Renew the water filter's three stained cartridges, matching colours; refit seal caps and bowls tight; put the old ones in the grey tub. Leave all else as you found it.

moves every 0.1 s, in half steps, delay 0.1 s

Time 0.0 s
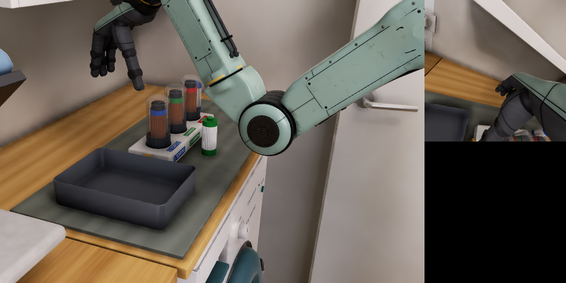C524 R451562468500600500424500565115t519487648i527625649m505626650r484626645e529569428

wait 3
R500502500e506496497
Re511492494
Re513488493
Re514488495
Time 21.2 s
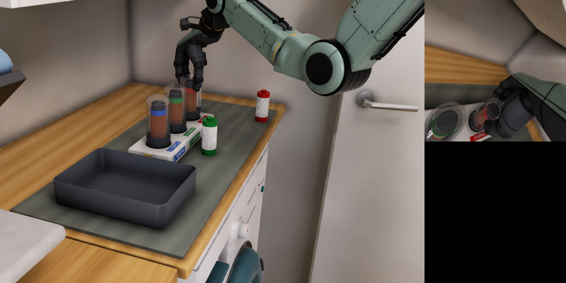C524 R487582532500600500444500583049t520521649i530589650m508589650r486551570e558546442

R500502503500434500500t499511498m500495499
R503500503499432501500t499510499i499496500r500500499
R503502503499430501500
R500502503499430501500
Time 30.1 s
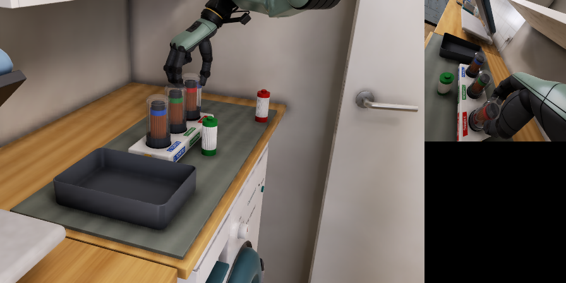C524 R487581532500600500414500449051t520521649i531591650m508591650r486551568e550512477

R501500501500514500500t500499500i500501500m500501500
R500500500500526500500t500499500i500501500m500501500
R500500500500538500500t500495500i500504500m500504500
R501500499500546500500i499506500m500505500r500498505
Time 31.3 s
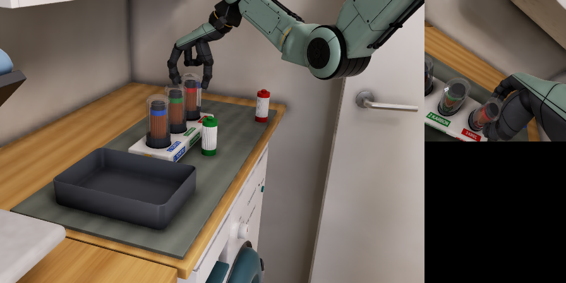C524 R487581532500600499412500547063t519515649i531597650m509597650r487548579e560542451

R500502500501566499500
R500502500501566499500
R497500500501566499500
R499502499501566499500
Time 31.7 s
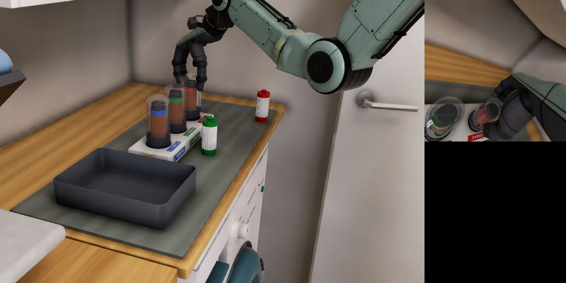C524 R487581532499600500446500584063t519515649i531597650m509597650r487548580e558546443

R499500499501566499500
R499502499500568497500
R500502500500570497500
R499500501500572497500
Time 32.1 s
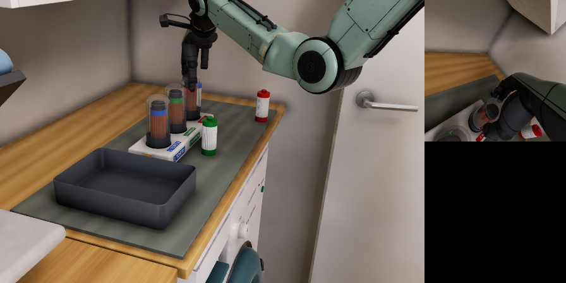C524 R487581532499600500494500600063t519515649i531597650m509597650r487548580e552544441

R499500501500576497500
R499500499499576499500
R499500499499562499500
R500498500499544496500
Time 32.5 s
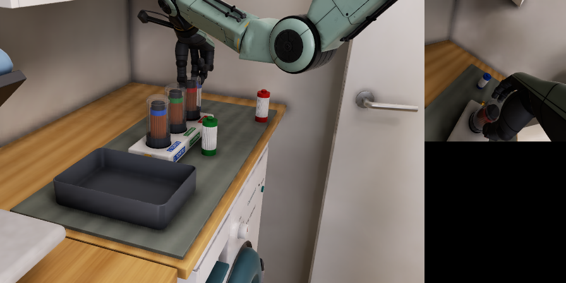C524 R487581532498600501548500588063t519515649i531597650m509597650r487548580e540535445

R501498499499524496500
hold
hold
hold
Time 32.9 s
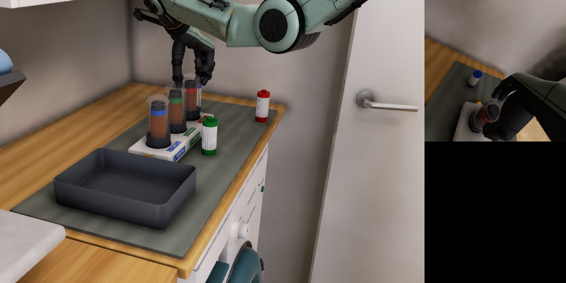C524 R487581532500600501566499575063t519515649i531597650m509597650r487548580e535529449

Rt500501500i500499500m500498500
Rt500505500i500495500m500494500
hold
Rt500505500i500495500m500495500
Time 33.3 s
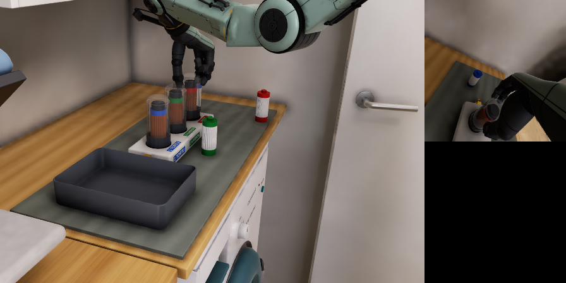C524 R487581532500600501565499576056t519518649i531594650m509593650r487548580e535529449

Rt500503500i500499500m500498500
Rt501515498i499494499m499494498r500501498
Rt502528494i499488498m499488496r500500496
Rt502532492i499486497m499486495
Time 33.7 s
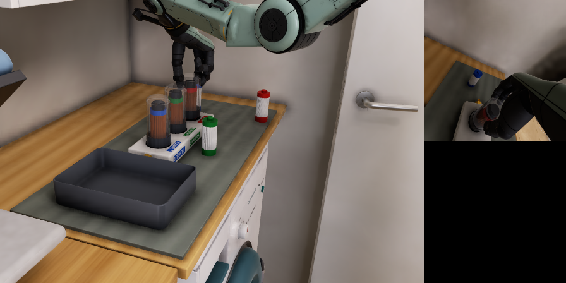C524 R487581532500600500565499576049t520521649i530590650m508590650r487549579e535529449

R501498501500498500500t502526494i499489498m500488496r500500496
R503498503500486500500t502524495i499488498m500487497r500500497
R503498503500470500500t501520496i499491499m500490498r500500497
R501498501500450500500t501516497i500493499m500492498r500501497
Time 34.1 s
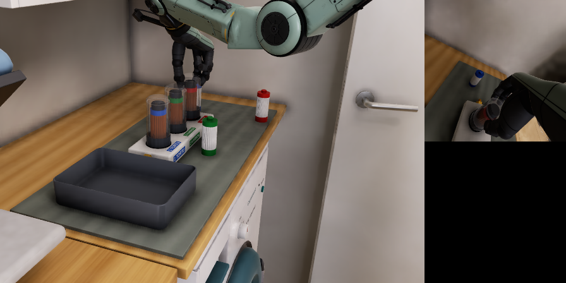C524 R487581532500600500557500582048t520522649i530589650m508589650r487548573e537532447

R501498501500432500500t500512498i500495499m500494499r500501497
R501498501501426501500t500508499i500497500m500496499r500501497
R501500501500426503500t499507499i500498500r500501497
R501500501499428501500t499507499m500497499
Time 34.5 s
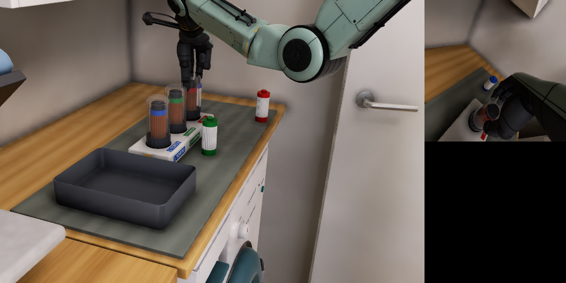C524 R487581532500600500514500599049t520521649i531589650m508589650r487550570e546540443

R501500501500430500500r500501499
R501500501501432501500t499509499r500501500
R501500501500432503500t499511499i499497500m500496500
R501500501499432501500t499512498i499496499m500495499r500501500
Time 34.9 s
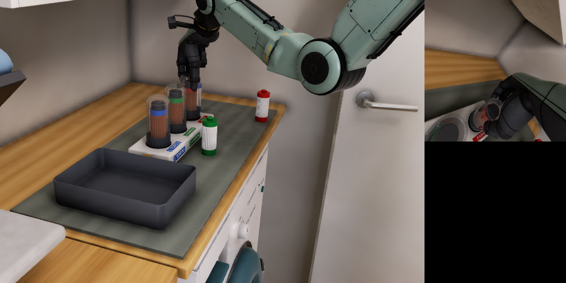C524 R487581532500600500456500590050t520520649i531589650m508589650r486551568e557546442

R503500503499434501500r500501499
R503500503499434501500t499510499
R501500501499432501500m501496499
R501500501499432501500t499511499m500495499
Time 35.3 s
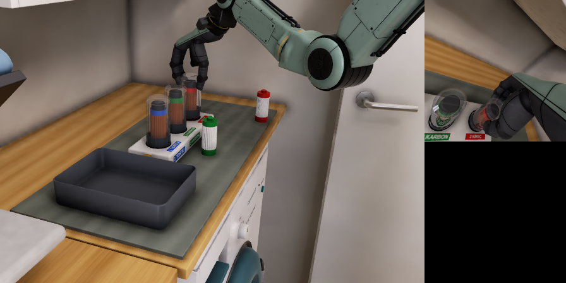C524 R487581532500600500422500563049t520521649i530589650m508589650r486552568e559545446

R503500503499430501500t499512498m500495499
R503500503499428501500t499511498
R501500501499428501500
R500500503500430500500
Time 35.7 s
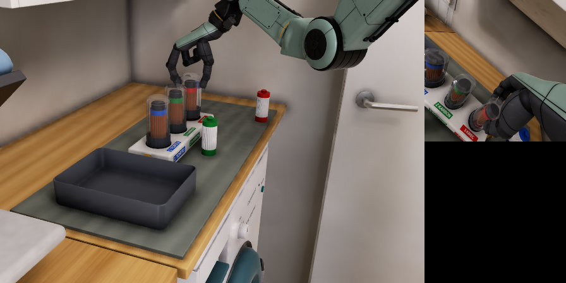C524 R487581532500600500401500514049t520521649i531590650m508589650r486552567e559538456

R500500503500438500500t498511499i500495500
R501500501497446500500t498513498i499494499
R500500503497450500500
R500500503499454499500t498511498
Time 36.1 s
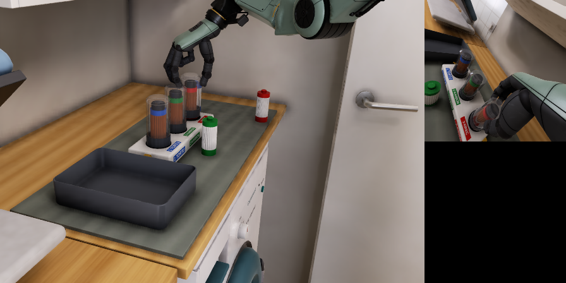C524 R487581532500600500405500470049t520521649i531590650m508589650r486552567e555526469

R500498503500460500500t498510499i500495500
R500498503500476500500
hold
Rt497509499i499495499m500495499
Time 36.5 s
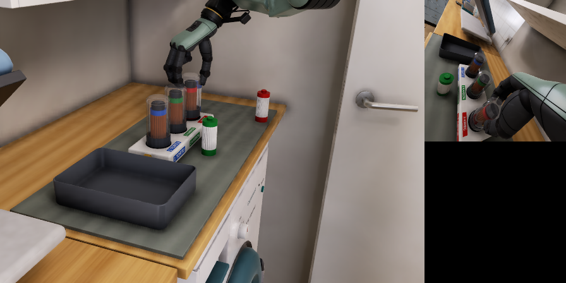C524 R487581532500600500414499449049t520522649i531590650m508590650r486552567e550512477

R501500501t497507499i499496499m500496499
Rt497505499i499497499m500497499
Rr500499502
Rt498504499
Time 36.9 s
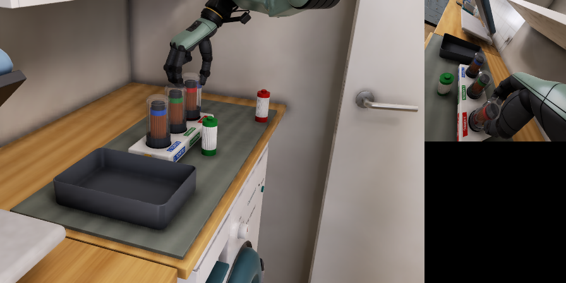C524 R487581532500600500414500449050t519521649i531590650m508590650r487552568e550512477

Rt499502500i500499500m500499500r500500501
R500500503500502500500t500500501i500500501m500500501r500501498
R500500503500506500500t500499500i500501500m500501500r500501498
R501500501500512500500
R500500500500522500500t500499500i500501500m500501500
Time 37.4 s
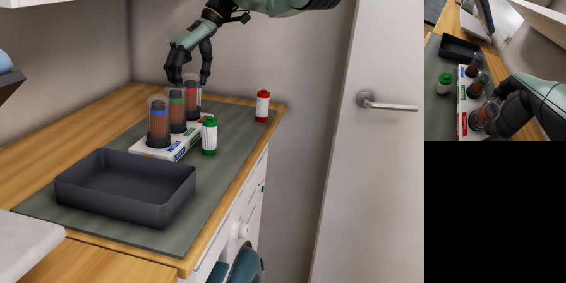C524 R487581532500600500413499450052t520520649i531592650m508591651r486552568e551513476

R500500500500532500500t500497500i500502500m500503500
R501500499500542500500t500495500i500506500m500506500r500499503
R501502499500550500500i500504500m500504500r500499506
R500502497500554500500t500498500r500499506
